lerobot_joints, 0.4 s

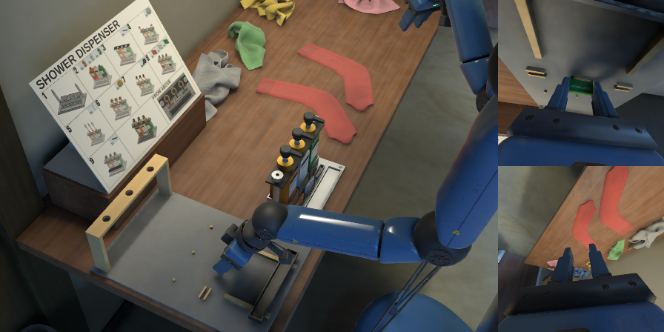R joints 39 -5 142 0 -112 0, 347 -436 1121, 33 -27 -90, 64 77 0, 32. L joints 7 -1 83 4 -54 -9, 520 258 838, 47 0 -88, 0 100 0, 43. Torso joints 815. Base. Camera 137 928 1910, 31 -63 -71, -89 -45 1
{"right_j1.pos": 39.4, "right_j2.pos": -4.7, "right_j3.pos": 141.9, "right_j4.pos": -0.2, "right_j5.pos": -111.8, "right_j6.pos": 0.0, "right_grip.pos": 34, "left_j1.pos": 7.3, "left_j2.pos": -1.4, "left_j3.pos": 83.4, "left_j4.pos": 4.3, "left_j5.pos": -54.2, "left_j6.pos": -9.0, "left_grip.pos": 46, "t1.pos": 815.1, "forward.pos": 0.0, "left.pos": 0.0, "turn_left.pos": 0.0}

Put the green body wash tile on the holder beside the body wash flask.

{"right_j1.pos": 39.4, "right_j2.pos": -4.7, "right_j3.pos": 141.9, "right_j4.pos": -0.2, "right_j5.pos": -111.8, "right_j6.pos": 0.0, "right_grip.pos": 34, "left_j1.pos": 7.4, "left_j2.pos": -1.6, "left_j3.pos": 84.7, "left_j4.pos": 4.4, "left_j5.pos": -55.3, "left_j6.pos": -9.0, "left_grip.pos": 35, "t1.pos": 815.1, "forward.pos": 0.2, "left.pos": -0.1, "turn_left.pos": 0.0}
